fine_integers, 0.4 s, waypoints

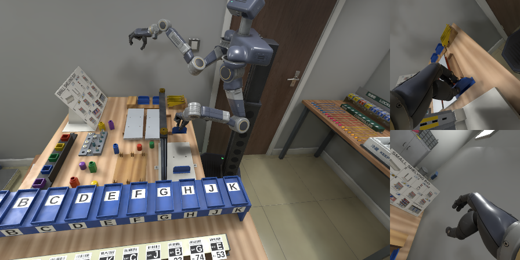R 682 -98 1255, 42 -22 -88, 91 12 40, 53, tips 15 13 124, 24 81 125, 6 81 125, -10 40 66, -22 39 59. L 322 270 910, 31 6 -95, -23 97 -2, 0, tips 14 -40 124, 23 -54 125, 3 -53 125, -9 -40 61, -18 -36 59. Base. Camera 221 1180 1610, 1 -79 -61, -99 -9 10
68188,-9755,125465,18080,19467,1773,5263,1482,1298,12430,2358,8063,12496,591,8058,12528,-973,4002,6613,-2163,3922,5907,32241,27044,91008,-3374,28030,308,0,1445,-4033,12401,2347,-5370,12538,278,-5296,12476,-947,-4011,6097,-1849,-3564,5880,0,0,0

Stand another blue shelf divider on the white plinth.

68208,-9797,125443,18087,19468,1778,5257,1521,1371,12418,2356,8068,12493,574,8122,12504,-979,4030,6489,-2120,3945,5833,29549,36699,89066,-3184,28129,550,0,1796,-6742,11103,2100,-4061,12011,502,-3955,11712,-973,-4028,6071,-1741,-3577,5922,-15,20,1
